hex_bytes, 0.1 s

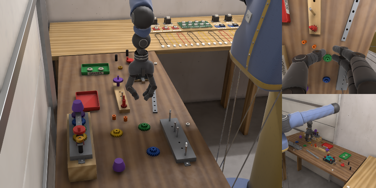R 16 794 1367, 2 100 2, 98 -2 20, 18, tips 0 -21 177, 15 20 178, -15 19 178. Base. Camera 915, 1 50 87, 100 -2 0

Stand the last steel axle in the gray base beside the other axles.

91E76581080B7FA800E1A800800800800800800800800800800800800
